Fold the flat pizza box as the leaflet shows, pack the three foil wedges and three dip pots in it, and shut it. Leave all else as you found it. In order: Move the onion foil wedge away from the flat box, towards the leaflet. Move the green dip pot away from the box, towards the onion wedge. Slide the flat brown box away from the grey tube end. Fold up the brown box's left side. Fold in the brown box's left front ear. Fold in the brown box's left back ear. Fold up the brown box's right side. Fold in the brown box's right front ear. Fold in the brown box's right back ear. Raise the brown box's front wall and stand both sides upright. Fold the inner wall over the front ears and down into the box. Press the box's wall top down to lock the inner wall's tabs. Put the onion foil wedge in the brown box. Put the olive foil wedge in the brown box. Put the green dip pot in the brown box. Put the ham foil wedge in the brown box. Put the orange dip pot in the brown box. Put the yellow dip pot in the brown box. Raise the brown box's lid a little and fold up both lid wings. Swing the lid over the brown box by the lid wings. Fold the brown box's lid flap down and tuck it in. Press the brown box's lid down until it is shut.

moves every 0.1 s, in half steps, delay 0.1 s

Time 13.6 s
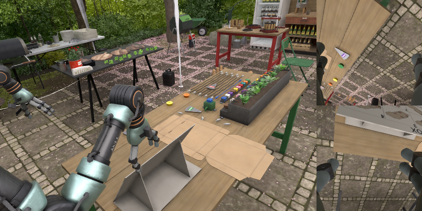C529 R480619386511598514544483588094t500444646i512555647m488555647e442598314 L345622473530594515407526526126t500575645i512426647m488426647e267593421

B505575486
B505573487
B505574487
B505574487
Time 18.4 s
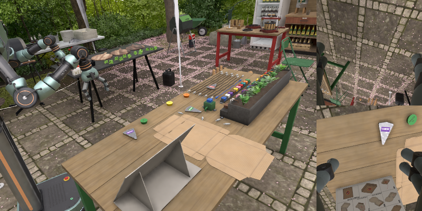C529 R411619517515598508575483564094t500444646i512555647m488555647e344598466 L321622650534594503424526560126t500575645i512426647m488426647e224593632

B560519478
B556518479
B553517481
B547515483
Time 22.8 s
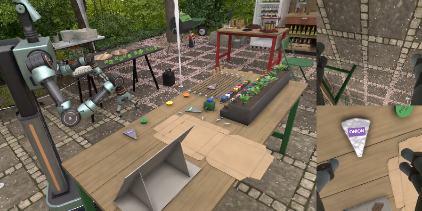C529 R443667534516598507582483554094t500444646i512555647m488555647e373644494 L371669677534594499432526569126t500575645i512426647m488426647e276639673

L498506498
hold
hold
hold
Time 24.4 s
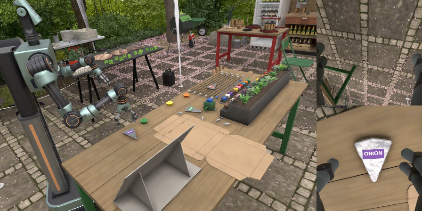C529 R435686539500600500584500555094t500444646i512555647m488555647e367653508 L371671677534594499432526569126t500575645i512426647m488426647e276642674

R523532481
R523546481i500495500m500495500
R519552483t500502500i500495500m500495500
R510550490i500495500m500495500
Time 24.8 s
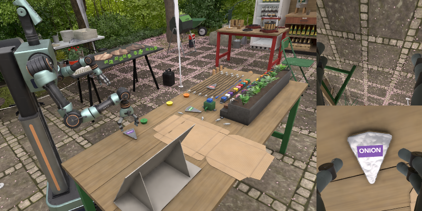C529 R439694536500600500584500555083t500450645i512551647m488551647e368653506 L371671677534594499432526569126t500575645i512426647m488426647e276642674

R500542498i500495500m500495500
R496530500t500502500i500495500m500495500
R498520500t500503500i500495500m500495500
R500510500t500504500i500495500m500495500
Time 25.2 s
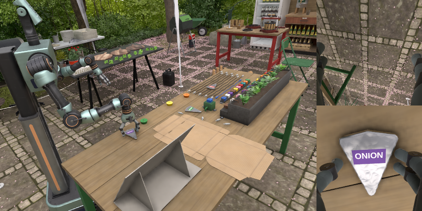C529 R440703536500600500584500555077t500451646i512545647m488545647e367653506 L371671677534594499432526569126t500575645i512426647m488426647e276642674

R500504498i500495500m500495500
Rt500503500i500495500m500495500
R498500498t500503500i500495500m500495500
Rt500505500i500495500m500495500
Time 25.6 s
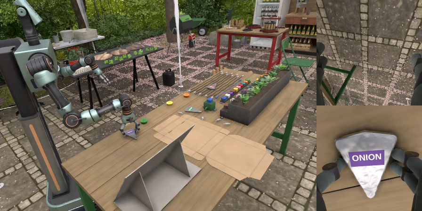C529 R440704536500600500584500555068t500455646i512540647m488540647e367653507 L371671677534594499432526569126t500575645i512426647m488426647e276642674

Rt500505500i500495500m500495500
Rt500499500i500499500m500495500
Rt500499500m500495500
Rm500495500
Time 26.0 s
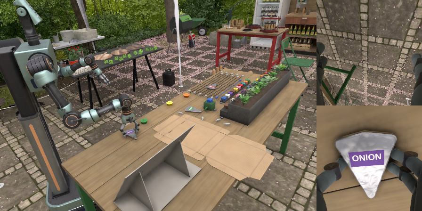C529 R440704536500600500584500555064t500456646i512540647m488535647e366653507 L371671677534594499432526569126t500575645i512426647m488426647e276642674

Rm500495500
Rm500495500
Rm500495500
Rt500501500m500499500
Rt500505500i500497500m500498500
Rt500509499i500494499m500495499
Rt500510499i500493499m500493499
R498498498i500493499
R498482490t500509499i500492499m500491498
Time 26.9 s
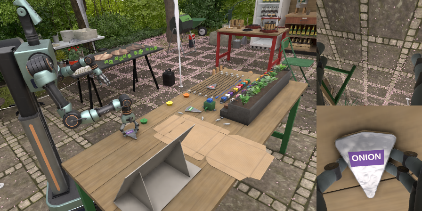C529 R440704536500600500584500555060t500458645i512538646m488532647e366653507 L371671677534594499432526569126t500575645i512426647m488426647e276642674

R497460476t500509499
R496460452i500492499
R493478424t500510499m500492499
R490492406
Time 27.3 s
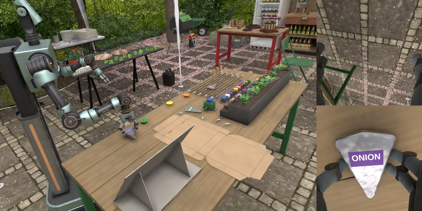C529 R440698530500600500584500555059t500458645i512537646m488530646e367652500 L371671677534594499432526569126t500575645i512426647m488426647e276642674

R492496402
R492496402
R490498402
R491510422
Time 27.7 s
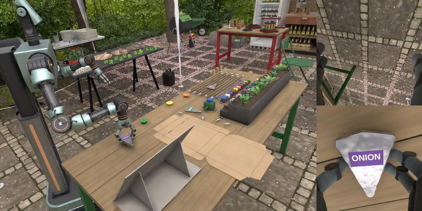C529 R438697509500600500584500555059t500458645i512537646m488530647e365643477 L371671677534594499432526569126t500575645i512426647m488426647e276642674

R494526446
R497528472
R498522490
R498512500
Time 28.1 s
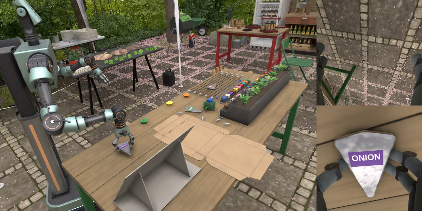C529 R436702497500600500584500555059t500458645i512537646m488530647e363636467 L371671677534594499432526569126t500575645i512426647m488426647e276642674

hold
hold
hold
hold
R498500500t500506500i500496500m500495499
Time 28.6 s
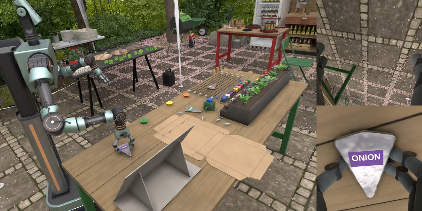C529 R436704497500600500584500555059t500458645i512537646m488530647e363637468 L371671677534594499432526569126t500575645i512426647m488426647e276642674

Rt500501500i500499500m500499500
R498494500t500499500i500501500m500501500
R498486500t500498500i500503500m500503500
R498458500t500497500i500504500m500504500
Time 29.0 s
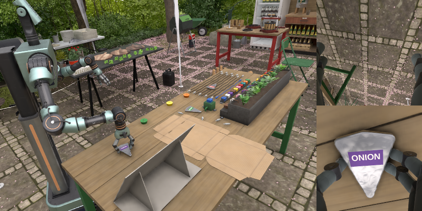C529 R436704497500600500584500555061t500457645i512538646m488531647e363637468 L371671677534594499432526569126t500575645i512426647m488426647e276642674

R498430502t500494500i500506500m500509500
R500422508t500493500i500508500m500516500
R505430518t500497500i500507500
R514454545500502500500m500509500
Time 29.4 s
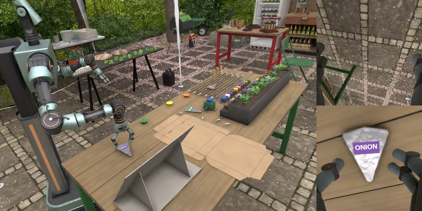C529 R437691498500600500584500555073t500451645i512544646m488539647e365630462 L371671677534594499432526569126t500575645i512426647m488426647e276642674

R523474573
R530490597500502500500
R535498607
R535500611500502500500
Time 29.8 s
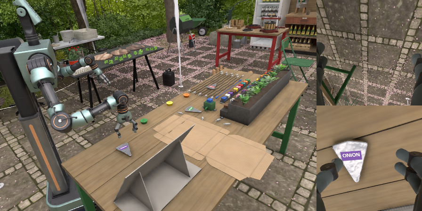C529 R442685512500600500584500554080t500451645i512548646m488548647e371640477 L371671677534594499432525569126t500575645i512426647m488426647e276642674

R533500609
R533500609
R535502609500502498500
R535502607
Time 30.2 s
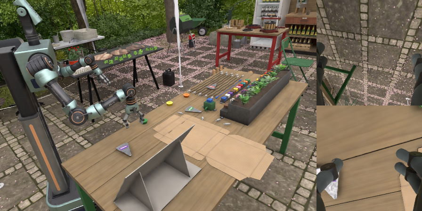C529 R450685536500600500585500553080t500451645i512548646m488548647e379648508 L371671677534594499432526569126t500575645i512426647m488426647e276642674

R535500607
R535500607500502500500
R532500599
R519500559
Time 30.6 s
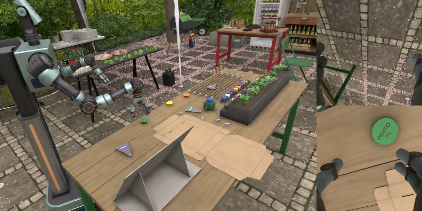C529 R458686560499600500585501552080t500451645i512548646m488548647e386643532 L371671677534594499432526569126t500575645i512426647m488426647e276642674

R505498518
hold
hold
R498500496
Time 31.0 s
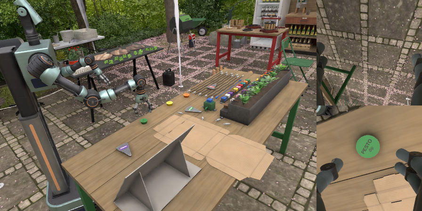C529 R461686568500600500586501552080t500451645i512548646m488548647e389639538 L371671677534594499432526569126t500575645i512426647m488426647e276642674

hold
hold
hold
R498500496
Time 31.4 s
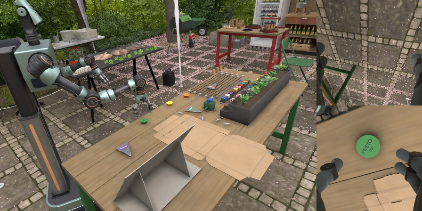C529 R461686568500600500586500552080t500451645i512548646m488548647e388639538 L371671677534594499432526569126t500575645i512426647m488426647e276642674

hold
hold
hold
R496512500t500507500i500495500m500496500
R494528500
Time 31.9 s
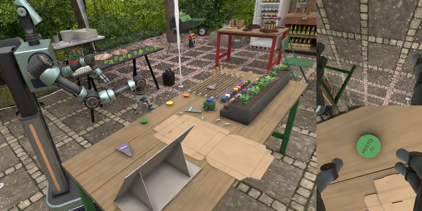C529 R461687567500600500586500552080t500451645i512548646m488548647e388639537 L371671677534594499432526569126t500575645i512426647m488426647e276642674

R494542500500498498500i500495500m500496500
R496548502t500504500i500495500m500496500
R496548500t500504500i500495500m500495500
R498540500502500500500t500504500i500495500
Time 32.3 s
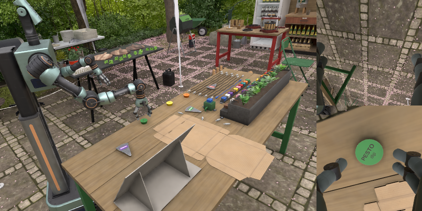C529 R460696568500600500585500552069t500457645i512543646m488544647e387640538 L371671677534594499432526569126t500575645i512426647m488426647e276642674

R500532498t500505500i500495500m500495500
R500518498t500505500i500495500m500495500
R498510498t500505500i500495500m500495500
R498504498t500505500i500495500m500495500
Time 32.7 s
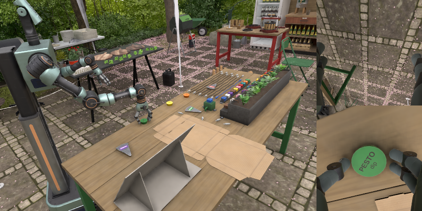C529 R460703568500600500585500552058t500463645i512537646m488539647e387640537 L371671677534594499432526569126t500575645i512426647m488426647e276642674

R498502498t500505500i500495500m500495500
Rt500505500i500495500m500495500
Rt500505500i500495500m500495500
Rt500505500i500495500m500494500
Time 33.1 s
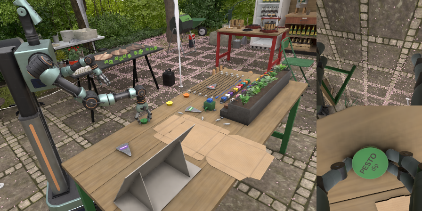C529 R460704568500600500585500552048t500467645i512532647m488534647e387641537 L371671677534594499432526569126t500575645i512426647m488426647e276642674

Rt500499500i500501500m500494500
Rt500501500i500499500m500499500
R498496498t500505499i500497499m500498499
Rt500510498i500494499m500496499
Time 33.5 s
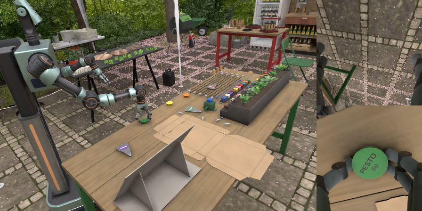C529 R460704568500600500585500552045t500468646i512531647m488529647e387641537 L371671677534594499432526569126t500575645i512426647m488426647e276642674

Rt500511497i500492498m500493498
hold
Rt500509498m500492498
Ri500492499
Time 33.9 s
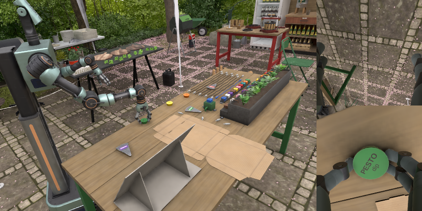C529 R460704568500600500585500552042t500471645i512531646m488530647e386641537 L371671677534594499432526569126t500575645i512426647m488426647e276642674

R494484494
R487462487
R471460471
R450474450
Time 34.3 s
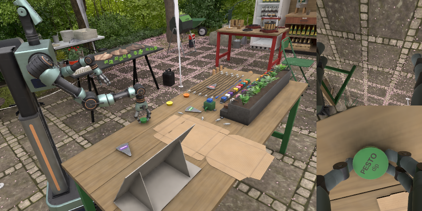C529 R459700567500600500585499552041t500471645i512530647m488529646e385642536 L371671677534594499432526569126t500575645i512426647m488426647e276642674

R435490433
R431496429
R431498427
R431498429
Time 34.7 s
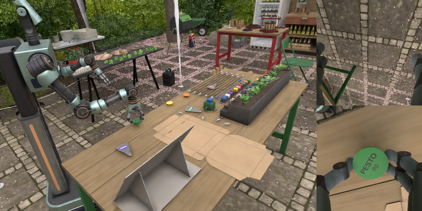C529 R446697555501600501585499552041t500471645i512530647m488529646e373651525 L371671677534594499432526569126t500575645i512426647m488426647e276642674

R429498429
R429498427
R431498427
R431500429
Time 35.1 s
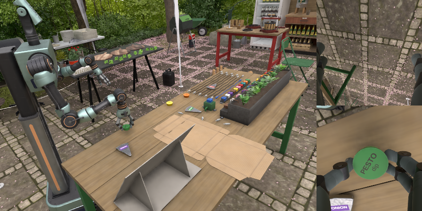C529 R431696539501600500585499552041t500471645i512530647m488529646e360656507 L371671677534594499432526569126t500575645i512426647m488426647e276642674

R439508441
R456522456
R475530475
R489528488
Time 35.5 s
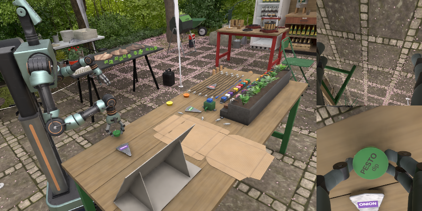C529 R418699527501600500585499552041t500471645i512530647m488529646e350652488 L371671677534594499432526569126t500575645i512426647m488426647e276642674

R498516498
hold
hold
R498498498
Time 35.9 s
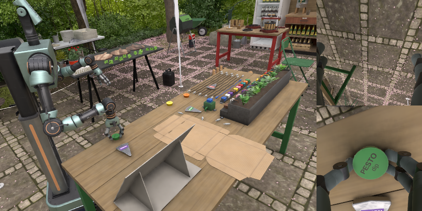C529 R417703526500600500585500552041t500471645i512530647m488529646e348652487 L371671677534594499432526569126t500575645i512426647m488426647e276642674

hold
R500500498t500505499i500496499m500497499 Lt500492500i500509500m500509500
R500502498t500501500i500499500m500499500 Lt500488500i500512500m500512500
Rt500498500i500502500m500502500 Lt500489500i500511500m500511500
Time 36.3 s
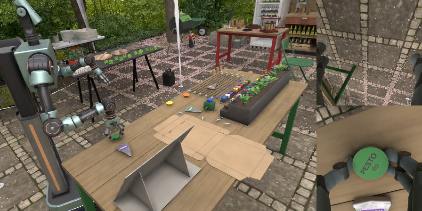C529 R417703525500600500585500552041t500471645i512530647m488529646e348652487 L371671677534594499432526569126t500574646i512428647m488428647e276642674

R498494500t500497500i500503500m500503500 Lt500491499i500511499m500511499
R498472500t500496500i500504500m500504500 L499502488496500500500t500493500i500511500m500511500
R498444498t500493500i500506500m500506500 L501510466488498501500t500494500i500511500m500511500
R500428500 L502516452482496503500t500494500i500512500m500512500
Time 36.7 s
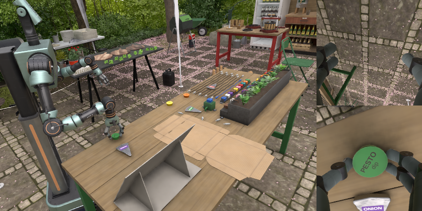C529 R417699526500600500585499552049t500467646i512534647m488532647e348652486 L371672675534594496432527568097t500559646i512445647m488445647e276643673

R500428506502498500500i500503500 L502516448480496503500t500493500i500512500m500512500
R501442528508490496500i500501500 L504516448480496501500t500493500i500512500m500512500
R501466558516480491500 L502518448480496503500t500492500i500512500m500512500
R500484584521470487500 L502518450480496503500t500491500i500511500m500511500
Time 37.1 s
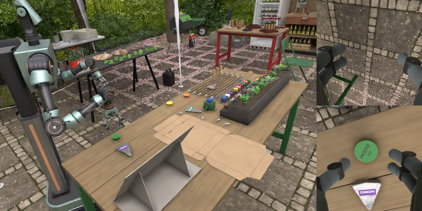C529 R417686530503600505582495557057t500462646i512537647m488536647e353650483 L372676663532593484429535561076t500552646i512458647m488458647e279649665

R502496598523466483500 L504518450480496503500t500491500i500505500m500505500
R503502604525464479500 L502518450478496503500t500491500i500504500m500504500
R503504606525464477500 L502516448478496505500t500491500
R503504606525464475500 L502516448480496505500t500498500i500503500m500503500
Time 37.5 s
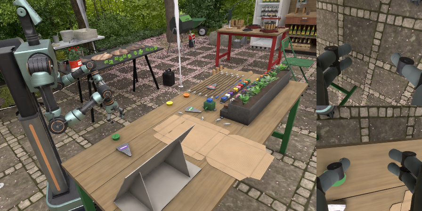C529 R419685552513596524563474573058t500462646i512537647m488536647e347657500 L372680652530590470426542553058t500541646i512466647m488466647e281654655

R503504606525464473500 L504518448480496503500t500489498i500511498m500511498
R501502580519472479500 L502514460484498503500t500495500i500501500m500501500
R500500536510488490500 L499504482t500488498i500507499m500507499
Lt500500501i500495501m500495501
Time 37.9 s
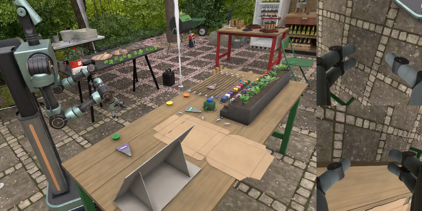C529 R420686572520589541540454579058t500462646i512537647m488536647e339659518 L373683643529587460424546546044t500533645i512472646m488472646e283657645

hold
Lt500504501
Li500498500m500498500 B501501499
B506502494
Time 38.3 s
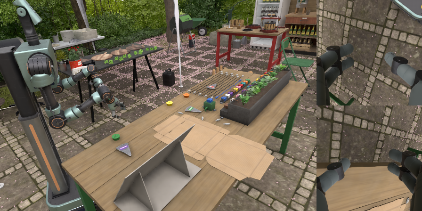C529 R420686572521588542539453579058t500462646i512537647m488536647e338659519 L373683642528587460424546546048t500533646i512468647m488468647e283657645

B512504487
L502500500 B519507481
B526510475
B532512469
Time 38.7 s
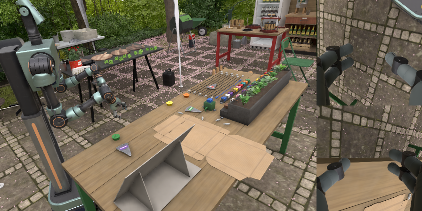C529 R425686571523588541543453577058t500462646i512537647m488536647e340659521 L381683643527587459426546549048t500533646i512468647m488468647e290657649

B538513462
B542514458
R500498498 B548516452
B551517449
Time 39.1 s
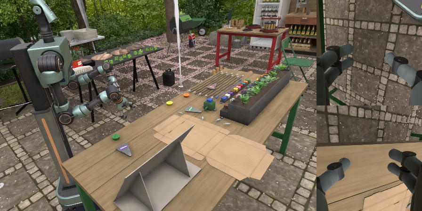C529 R436686569527588539551453572058t500462646i512537647m488536647e348659528 L400683645523587456432546557048t500533646i512468647m488468647e312657660

B556519444
B558519441
B562520438
B565521435
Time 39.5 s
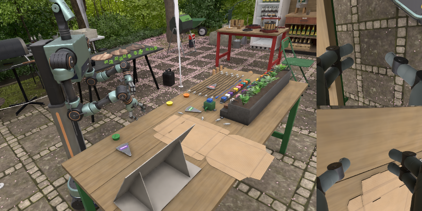C529 R457686561534588533564453561058t500462646i512537647m488536647e360659536 L436683643513587452444546568048t500533646i512468647m488468647e348657673

B567522433
B568521433
B569521432
B568522432
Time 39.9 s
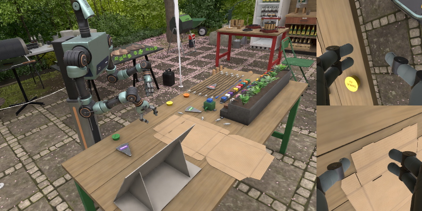C529 R478686548540588525575453547058t500462646i512537647m488536647e377659543 L474683632503587451459546579048t500533646i512468647m488468647e393657680

B566521434
B565521434
B562520437
B560520440
